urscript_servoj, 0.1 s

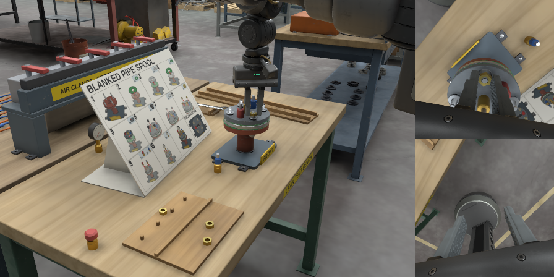R joints 130 48 -121 127 -75 21 0, 426 -329 318, 0 0 -100, -27 -96 0, 57. L joints 96 14 -110 90 -72 6 134, 541 118 152, 0 0 -100, 53 85 0, 19. Torso joints 814. Base. Camera -201 807 541, 73 -53 -42, -59 -81 0
servoj([2.2720, 0.8371, -2.1072, 2.2095, -1.3098, 0.3655, -0.0043]) # right
rq_move(122) # right
servoj([1.6718, 0.2405, -1.9128, 1.5703, -1.2489, 0.0998, 2.3436]) # left
rq_move(210) # left
set_torso([0.814])
set_base([0.000, 0.000, 0.0000])

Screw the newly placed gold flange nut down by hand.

servoj([1.6719, 0.2396, -1.9143, 1.5679, -1.2476, 0.1010, 2.3336]) # left
rq_move(219) # left
set_base([0.000, 0.000, 0.0002])
